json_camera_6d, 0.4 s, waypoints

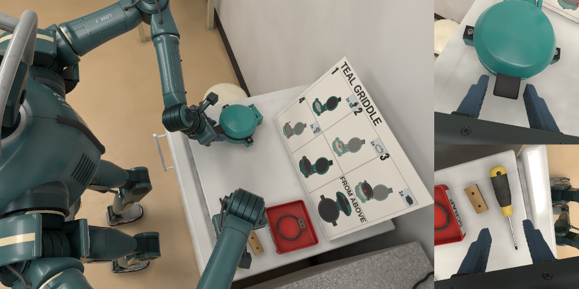R 44 211 755, -4 44 90, -96 23 -15, 44. L 0 -43 941, 47 10 88, 50 79 -36, 49. Base. Camera 1743, 4 -43 -90
{"right": {"position": [0.044, 0.211, 0.755], "rotation": [0.270, 0.868, -0.418, -0.962, 0.227, -0.151], "gripper": 0.044}, "left": {"position": [0.000, -0.043, 0.941], "rotation": [0.729, -0.608, -0.314, 0.502, 0.787, -0.360], "gripper": 0.049}, "base": [0.000, 0.000, 0.000]}

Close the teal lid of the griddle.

{"right": {"position": [0.045, 0.211, 0.755], "rotation": [0.270, 0.868, -0.418, -0.962, 0.227, -0.151], "gripper": 0.044}, "left": {"position": [-0.002, -0.043, 0.938], "rotation": [0.729, -0.608, -0.314, 0.501, 0.787, -0.360], "gripper": 0.060}, "base": [0.000, 0.000, 0.000]}
